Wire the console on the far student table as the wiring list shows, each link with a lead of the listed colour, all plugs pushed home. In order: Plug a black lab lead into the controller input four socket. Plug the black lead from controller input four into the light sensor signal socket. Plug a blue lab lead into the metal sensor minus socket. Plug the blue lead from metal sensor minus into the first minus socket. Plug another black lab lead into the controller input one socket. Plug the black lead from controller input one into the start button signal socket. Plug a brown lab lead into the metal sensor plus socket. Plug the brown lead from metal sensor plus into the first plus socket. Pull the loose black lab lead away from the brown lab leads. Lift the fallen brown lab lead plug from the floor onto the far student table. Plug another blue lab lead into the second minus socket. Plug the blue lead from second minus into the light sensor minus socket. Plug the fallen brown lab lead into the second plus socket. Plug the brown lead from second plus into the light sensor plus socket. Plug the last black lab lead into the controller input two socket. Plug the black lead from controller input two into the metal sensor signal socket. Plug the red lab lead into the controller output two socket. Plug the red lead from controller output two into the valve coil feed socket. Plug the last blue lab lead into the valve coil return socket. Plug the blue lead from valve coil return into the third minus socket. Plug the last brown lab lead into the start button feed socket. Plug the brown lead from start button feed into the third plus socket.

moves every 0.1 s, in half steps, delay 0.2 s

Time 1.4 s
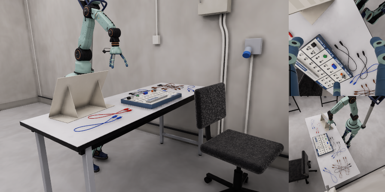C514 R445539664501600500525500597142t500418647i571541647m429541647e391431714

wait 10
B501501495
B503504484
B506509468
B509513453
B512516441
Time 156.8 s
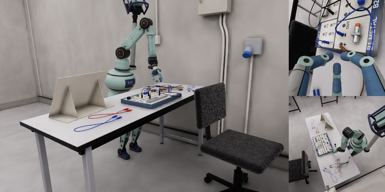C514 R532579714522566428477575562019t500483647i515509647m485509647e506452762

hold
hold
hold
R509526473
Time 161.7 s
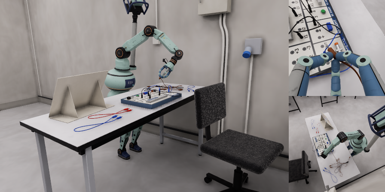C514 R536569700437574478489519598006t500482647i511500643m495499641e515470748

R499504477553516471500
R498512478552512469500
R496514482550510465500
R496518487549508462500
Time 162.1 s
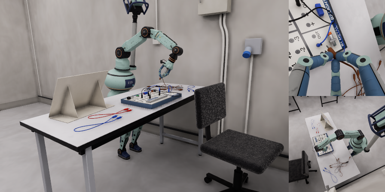C514 R537568697451585519502480598006t500482647i511500643m495499641e509475735

R494520490547508462500
R495524493543506461500
R496542495531504471500
R497562496518504482500
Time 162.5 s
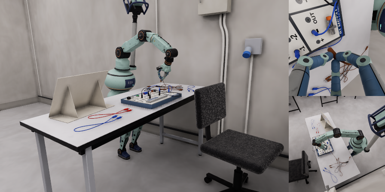C514 R537571695476582552496446584006t500482647i511500643m495499641e502483723

R498566499509502491500
R497556501
R497532501
hold
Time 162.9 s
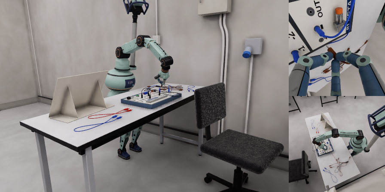C514 R537582694490575565488434575006t500482647i511500643m495499641e499494716

hold
hold
hold
hold
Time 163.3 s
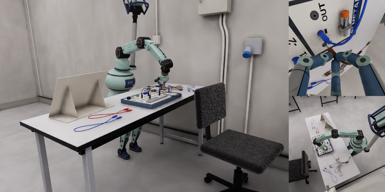C514 R537586694490575565488434575006t500482647i511500643m495499641e500497716

R504506497508500497500
R506512497516500495500
R504512497
R502508501
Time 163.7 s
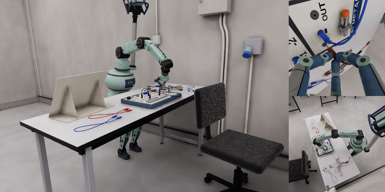C514 R537586694490575565488434574006t500482647i511500643m495499641e500499715

R501508503
R500508500502500501500
R500506500
R500506500
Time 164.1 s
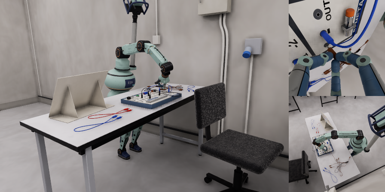C514 R538588694492571570487430570006t500482647i511500643m495499641e499504714

hold
hold
hold
R501506498
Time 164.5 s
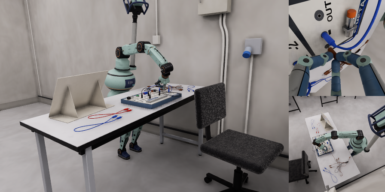C514 R538589694491570571487429569006t500482647i511500644m496500641e500506714

R501510498
R501512498
R499514497
R499516497
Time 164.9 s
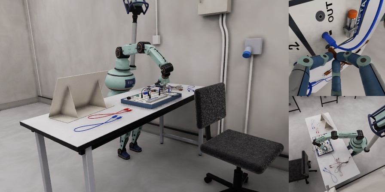C514 R538590694491570571487429569006t500483647i512501644m496501641e500507713

R501518498m515493488
R501520498i485497493
R500522500i485496492m515490488
R500520500
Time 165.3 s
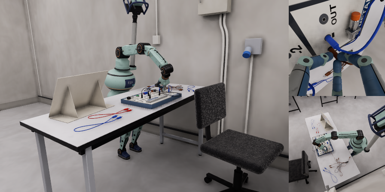C514 R538592693492570571487429569007t500483647i512503644m497504641e500509713

R499522502
R499522502
hold
hold
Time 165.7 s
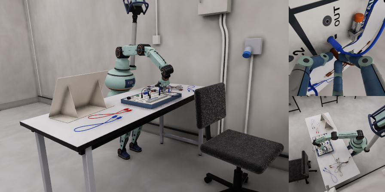C514 R538593693492570571487429569009t500483647i512505644m496506641e500512713

R498510504i503503503m495499503
R498500504i503504503m485504507
R499496502i504505503m483504507
R501490503m485505506
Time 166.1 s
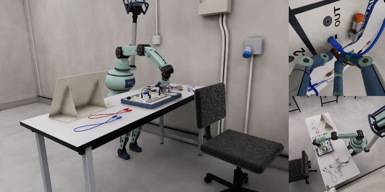C514 R538593693492570571487429569009t500483647i512506645m496506641e499512713

R502488501i501501500m497501501
R501490498i500499500m503500499
R500488496i499499499m505499498
R501480489
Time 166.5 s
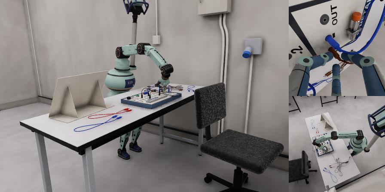C514 R538592693492570570487429569023t500483647i516510647m480510649e500509713

R504470479i498499499
R505460473500502500500
R504434484498508508500
R500414504494516520500
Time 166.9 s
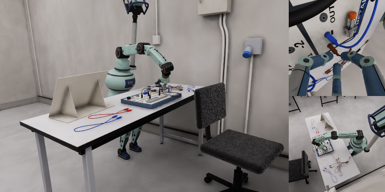C514 R538587691491571570487429569019t500483647i515509647m484509647e499509713

R497424537493524535500i501500500
R493450564496528547500
R493476582494530555500
R493492591493528557500
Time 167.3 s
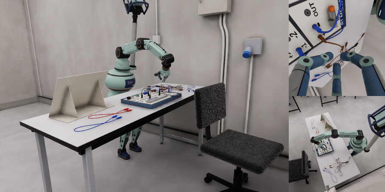C514 R538572692489572569505431572019t500483647i514508646m485509647e499496715

R490502596490526558500
R491508599485524560500
R490508601480524560500
R492508602477522556500
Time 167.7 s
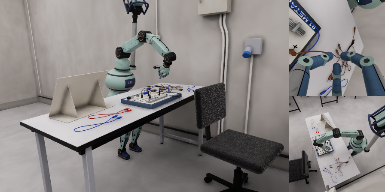C514 R536569711476568569547446570019t500483647i515508646m485509647e503482724

R490508605471518555500
R490508610468516553500
R491508613462514550500
R491510613458512546500
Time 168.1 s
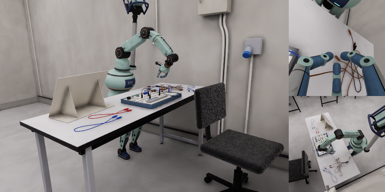C514 R534571733458565563574485566019t500483647i515508646m485509647e509474736

R490508614452508540500
R490508619447506536500
R488508622444506529500
R487510624441504523500
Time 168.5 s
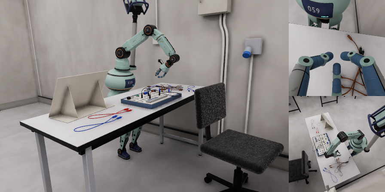C514 R531573758440565547577531556019t500483647i515508646m485509647e516468753

R486518621440504516500
R483530615441506510500
R479556588442512508500
R477578558444516507500
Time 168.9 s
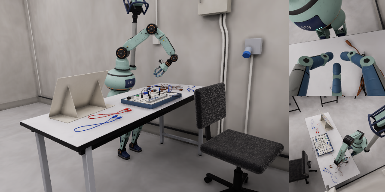C514 R528576784429567520570564531019t500483647i515508646m485509647e521464774

R478580525466514505500
R484566505
R491536500
R497512501
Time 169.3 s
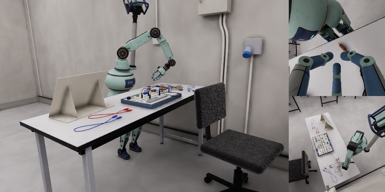C514 R524590797425567501567575499019t500483647i515508646m485509647e528473788

hold
hold
R474522498
R449544498
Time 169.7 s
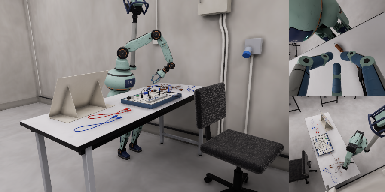C514 R522595797426567501567574498019t500483647i515508646m485509647e530476788

R457546500
R482534500
R494526499
R498520499
